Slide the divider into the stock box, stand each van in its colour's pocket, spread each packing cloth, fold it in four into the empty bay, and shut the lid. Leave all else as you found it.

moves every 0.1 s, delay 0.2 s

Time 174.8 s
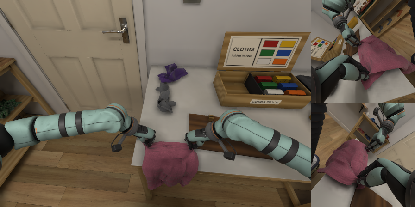C547 R532634316500600500405500531000t512534605i518542606m502540605e610591263 L489634319500600500402500482000t512463605i519455606m504464604e399579291 E505538

R502498519 L502498519
R503498524 L503498524
R504498527 L504498527
R504497528 L504498527
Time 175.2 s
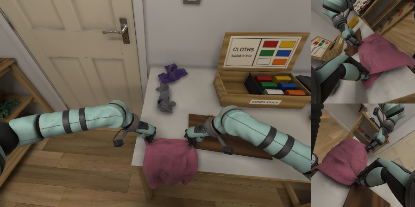C547 R533635322500600500405500531000t512534605i518542606m502540605e607591266 L490634326500600500402500482000t512463605i519455606m504464604e402578293 E505538

R504497527 L504498527
R504497527 L504498527
R503497527 L504498527
R503499527 L504499528501500500500
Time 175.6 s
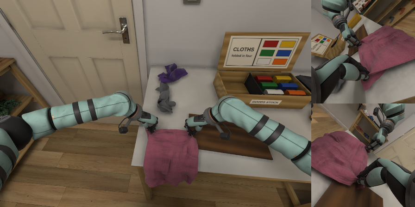C547 R535635335500600499405500531000t512534605i518542606m502540605e602590272 L492635338500600500402500482000t512463605i519456606m504464604e408579297 E505538

R503500526 L503500527
R503500524501500500500 L503500525
R503500522 L502500522
R502500518 L502501517
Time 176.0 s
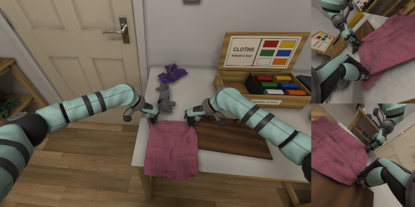C547 R536636346500600500405500531000t512534605i518542606m502540605e595588278 L493636350500600500402500482000t512463605i519456606m504464604e417579300 E505538

R501500513 L502500513
R501499508 L501499509
R501499504 L500499505
hold
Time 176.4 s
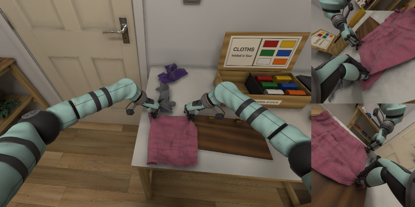C547 R537636353500600500405500531000t512534605i518542606m502540605e590587282 L494637357500600500402500482000t512463605i519456606m504464604e423580301 E505538

hold
hold
hold
L499500499t504472486
L499502499t503482492i498513494m500500499
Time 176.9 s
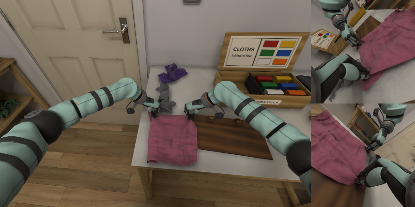C547 R537636354500600500405500531000t512534605i518542606m502540605e589587282 L494637357500600500402500482000t512463605i519456606m504464604e424580302 E505538

L499502499t501502498i499497499m499486502
L498502499t500516499i499484500m499479501
L497500499t500520500i499485499m499483502
L497498499t500520500i499486499m500486501
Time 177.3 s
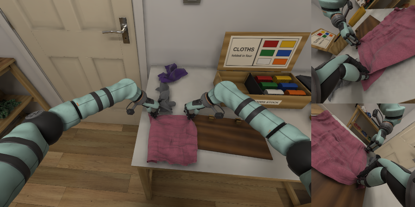C547 R537636354500600500405500531000t512534605i518542606m502540605e589587282 L494638358500600500402500482000t513465604i519451606m504454605e424581301 E505538

L496498499t500509500i499495499m500493500
L496498499t500502500i500499500
L497498499i500502500
L497498500
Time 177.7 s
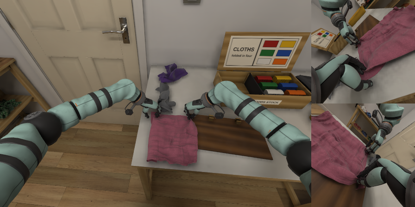C547 R537636354500600500405500531000t512534605i518542606m502540605e590587282 L492638358500600500402500482030t513482604i518439605m504441605e423581301 E505538

L497498500
L498499499
hold
L499498498
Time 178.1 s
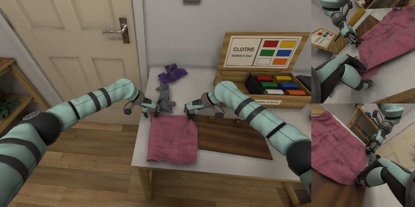C547 R537636354500600500405500531000t512534605i518542606m502540605e590587282 L491638358500600500402500482028t513481604i518440605m503441605e422581301 E505538

hold
hold
hold
L500493498
L499486497
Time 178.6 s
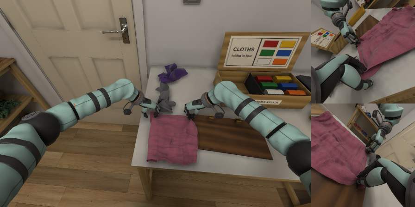C547 R537636354500600500405500531000t512534605i518542606m502540605e590587282 L491638358500600500402500482028t513481604i518440605m503441605e422581301 E505538

L499483497
L500482497
L500485497
L500489497
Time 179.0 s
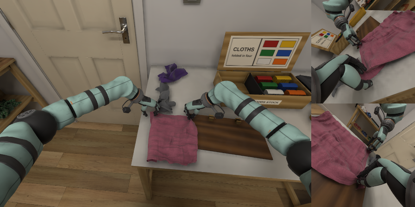C547 R537636354500600500405500531000t512534605i518542606m502540605e590587282 L491634357500600501402500482028t513481604i518440605m503440605e420579301 E505538

L500494498
hold
hold
L503495492t500497500i500501500
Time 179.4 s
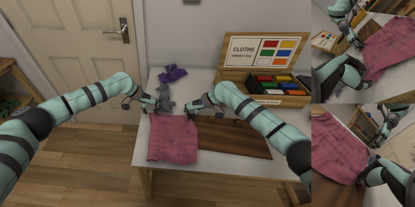C547 R537636354500600500405500531000t512534605i518542606m502540605e590587282 L491630357500600500402500482028t513481604i518440605m503440605e419577301 E505538

L507492485t501493499i500504500m500502500
R500498499 L513489477t500497500i500501500m500501500
L518486469500501500500t500501500
L522487466500503500500
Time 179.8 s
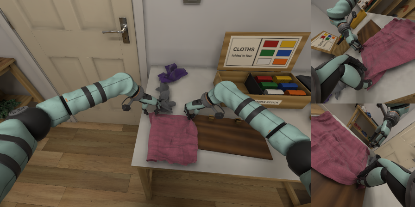C547 R537636354500600500405500531000t512534605i518542606m502540605e590587282 L493628352500600501402500482023t513477604i518442605m503441605e416575301 E505538

L525491465499504500500
L528495465499505500500
L529497465500507500500t500501500
L529498466500507500500e517500505
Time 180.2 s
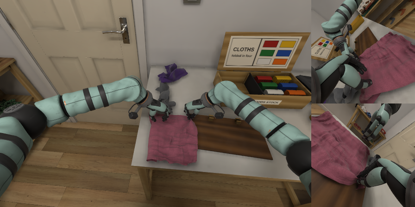C547 R537636354500600500405500531000t512534605i518542606m502540605e589587283 L502624340499600501401500485025t513479604i518442605m504441605e416574302 E505538

L530499466499507500500
L530500466499507500500
L529500467500507500500
L526506471500506499500
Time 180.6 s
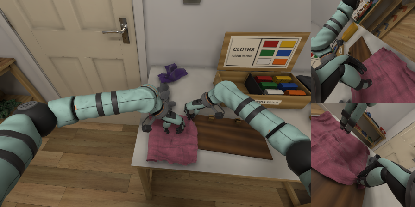C547 R537636354500600500405500531000t512534605i518542606m502540605e589587283 L515624325499600500400499496026t513480604i518442605m504441605e423574304 E505538

L522513475499504499500
L516516483
L511516490500501500500
L506512494
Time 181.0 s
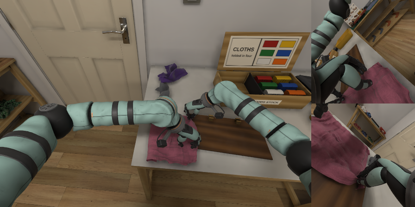C547 R537636354500600500405500531000t512534605i518542606m502540605e589587283 L527627312500600500400500504026t513480604i518442605m504441605e432578304 E505538

L503506496
L501502498
hold
hold
